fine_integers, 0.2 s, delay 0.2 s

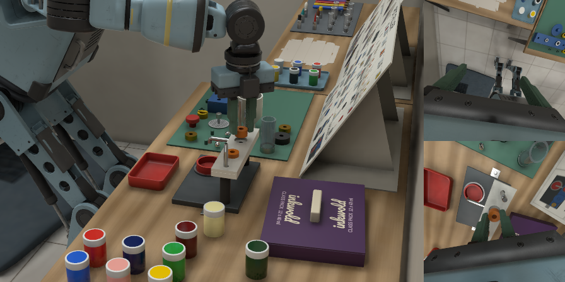R 581 -442 118, 0 -1 -100, 82 57 0, 23. L 353 238 356, 0 0 -100, 0 -100 0, 110. Camera 849 -1649 703, -23 86 -45, 96 26 1
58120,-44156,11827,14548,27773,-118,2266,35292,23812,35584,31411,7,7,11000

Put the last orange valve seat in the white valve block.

58083,-44069,11698,14556,27752,-104,1292,35286,23818,35588,31412,41,6,11000
